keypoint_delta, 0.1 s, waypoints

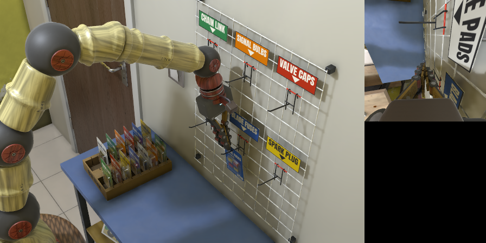R 118 934 1040, 24 97 -4, 79 -17 59, 0. Base. Camera 1249, -1 64 77, 100 1 0

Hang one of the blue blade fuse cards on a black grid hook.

R500500500504499503497500498 B500500500
